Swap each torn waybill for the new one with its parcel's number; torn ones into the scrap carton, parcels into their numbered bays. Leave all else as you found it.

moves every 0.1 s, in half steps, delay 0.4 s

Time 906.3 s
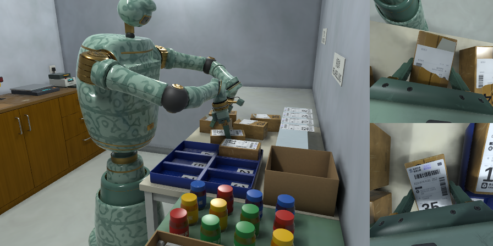C517 R547612541524597498492500400082e493554482 L536612594462591517542500591081e535545652

R495458427500510500500
R493480406500512500500
R493492400500512500500
R493496400498512499500
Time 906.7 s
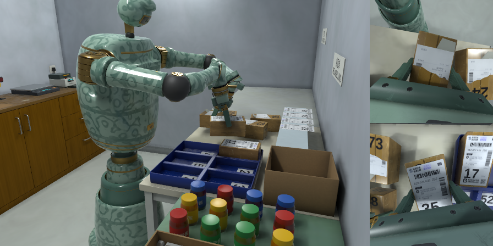C517 R547594539524597498491500400082e495544479 L536605594463591517542500591081e535541652

R493498400498512499500
R493498400500512500500
R493498400500510500500
R495498401499512502500
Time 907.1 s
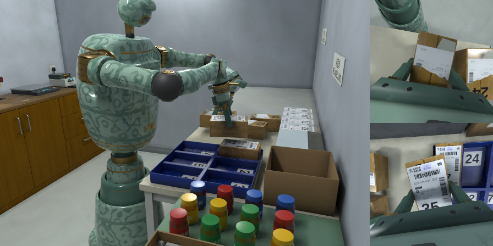C517 R546590519524597496483501402082e489540465 L536605594463591517542500591081e535541652

R495498401500512500500
R493498405500512500500
R493498411498510499500
R495498438498508499500
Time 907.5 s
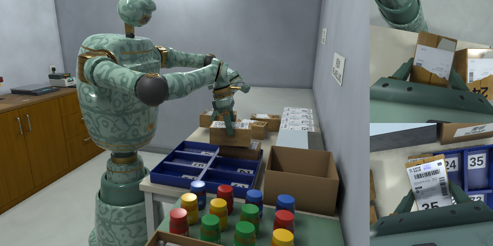C517 R545590497524597494475500403082e479540452 L536605594463591517542500591081e535541653

R496498466
R498498488
R499498497
hold
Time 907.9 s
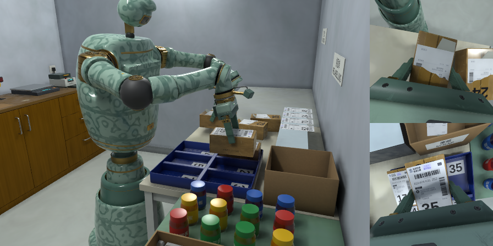C517 R544590477523597492467500406082e470541443 L536605594463591517542500591081e535541653

hold
R482498458 L481498456500490500500
R467500416 L464498412500480500500
R464514403 L465498391501478498500
R468530418500502500500 L480500390498478499500e527504418
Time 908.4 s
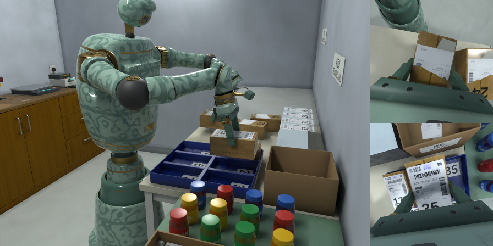C517 R543590474523597492466500406082e468541442 L536605594463591517542500591081e535541652

R482550454 L504504394498480499500
R495568485 L523506395498480499500
R501574498 L535508398498482499500
R499566502 L542510403498484499500
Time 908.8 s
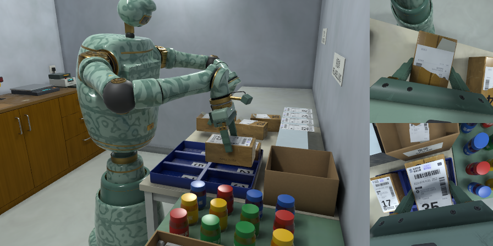C517 R538592460523597492466500406082e458542436 L531605578461591513531499595081e539543642

R497542501 L538518418499486497500
R497518501500500500511 L529526439499490497500
L515520467
L506510490
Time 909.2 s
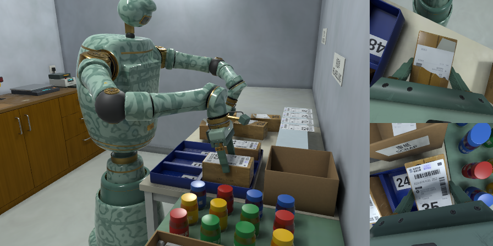C517 R536606454523597492465500406082e454549435 L534607556459591507517500598081e543544622

R499498502 L503502499
R499492502
R502462501
R503432503501502498500 L499498502500498500500
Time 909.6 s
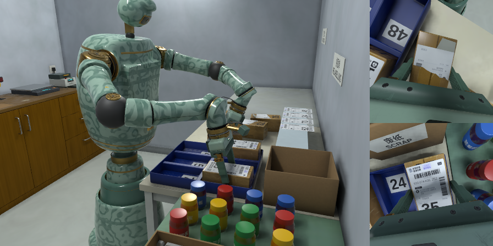C517 R536612453523597492465500406093e454551436 L540612542459591504510500599081e542548608

R498426527505512498500
R490436556508524497500
R485452580511532494500
R479466593516538493495
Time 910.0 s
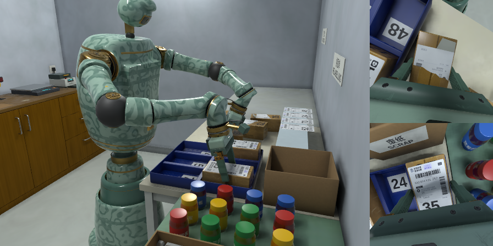C517 R536609454523597492465500406093e455550436 L541612542459591504510500599081e542548607

R476474601517540494500
R478478603516542492493
R476486602516542492500
R476490602518542492489
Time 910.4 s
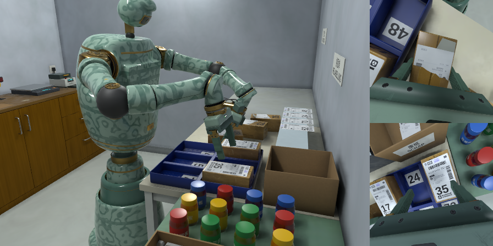C517 R535595464525597493451507413093e456544435 L541612542459591504509500600081e542548608

R478494603518542492500
R478498601517544494490
R478500601517544494500
R478500601516542492490
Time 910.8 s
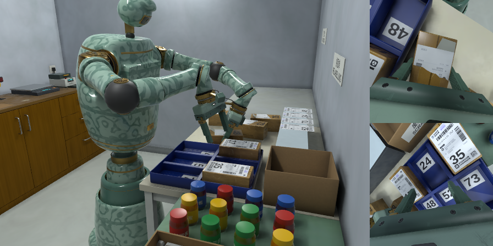C517 R530590486530595496427520434081e462542438 L541612542459591504509500600081e542548608

R476500602516542492500
R476500601518542492488
R483504601516540492500
R488510599514534493487
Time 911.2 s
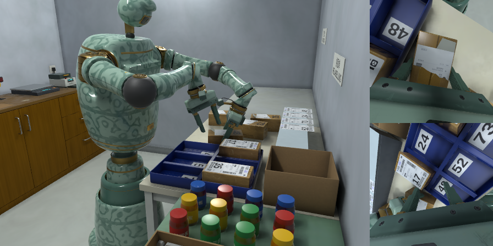C517 R526589509534594497412531464060e473540446 L541612542459591504509500600081e542548608

R500520591509522493500
R511528578505510493500
R511522552503504497500e516526550
R505510526503502499500
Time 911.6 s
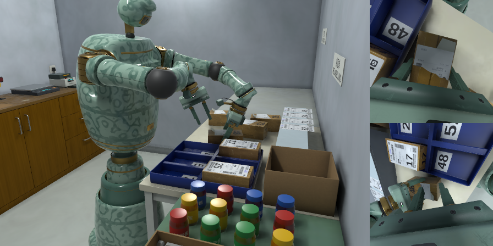C517 R521590531540592496408540497038e488536462 L541612542459591504509500600081e542548608

R501502507501500498500
hold
hold
R498500499
